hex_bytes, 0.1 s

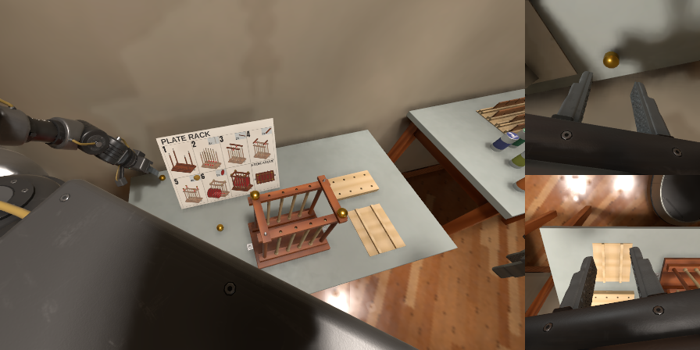R 491 448 86, 0 100 0, -88 0 -47, 40. L -457 701 491, 8 96 28, -96 0 28, 45. Base. Head 25 56. Camera 1581, 0 83 56, 100 0 0

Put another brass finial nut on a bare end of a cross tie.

800800800800800800A3F7FE7FA8C480080080096B800800800800800
